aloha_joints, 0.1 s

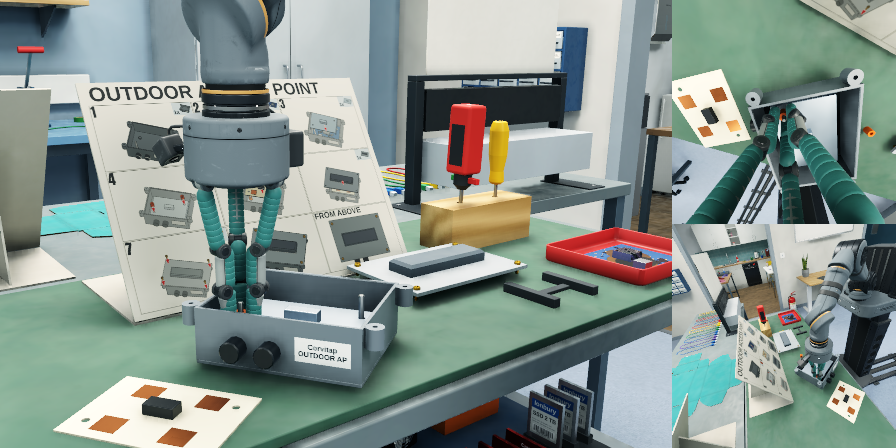R joints -53 20 49 84 -15 54 135, 518 367 59, 1 0 -100, 91 -42 1, 12. Torso joints 801. Camera -75 696 314, 77 -59 -24, -60 -80 1
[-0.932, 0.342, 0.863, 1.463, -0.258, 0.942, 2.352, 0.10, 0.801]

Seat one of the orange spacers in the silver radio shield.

[-0.933, 0.344, 0.863, 1.467, -0.257, 0.936, 2.353, 0.21, 0.801]
